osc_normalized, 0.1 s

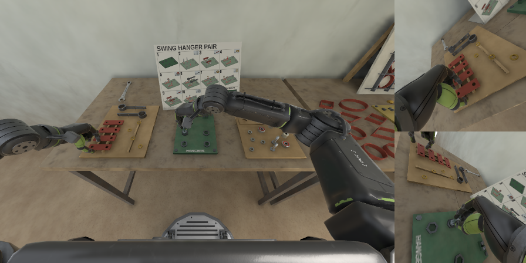R 471 53 51, 7 6 -100, 61 79 9, 0, tips 15 41 124, 24 56 126, 6 49 125, -10 42 58, -22 41 53. L 389 401 37, 3 1 -100, -100 0 -3, 21, tips 15 -21 124, 15 -72 126, 6 -43 75, -10 -40 66, -22 -39 60. Base. Head 0 50. Camera 98 2 462, 64 0 -77, 0 -100 0

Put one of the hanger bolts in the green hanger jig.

[-0.001, -0.003, 0.003, -0.015, 0.000, -0.060, 1.00, 0.000, 0.000, 0.000, 0.000, 0.000, 0.000, 0.000, 0.000, 0.000, 0.000, 0.000, 0.000, 0.000, 0.000, 0.000, 0.000, 0.000, 0.000, 0.000, 0.000, 0.000, 0.56, 0.000, 0.000, 0.000, 0.000, 0.000, 0.000, 0.000, 0.000, 0.000, 0.000, 0.000, 0.000, 0.000, 0.000, 0.000, 0.000, 0.000, 0.000, 0.000, 0.000]
